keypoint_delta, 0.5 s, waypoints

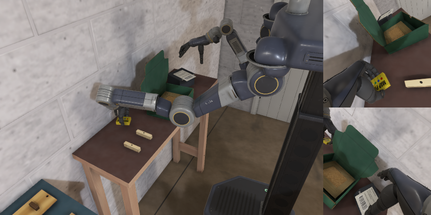R 135 565 1222, -25 97 6, -94 -26 24, 96, tips 15 -12 123, 21 106 124, 4 106 125, -13 107 122, -28 104 102. L -204 712 904, 0 100 0, -14 0 -99, 38, tips 15 -18 125, 21 -72 126, 4 -72 125, -13 -71 121, -28 -68 109. Base. Camera 767, -2 58 81, 100 4 0

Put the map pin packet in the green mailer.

R500500500 L582451473478499525473497495t499487498i500507499m500504499r500502500l500500500 B500500500
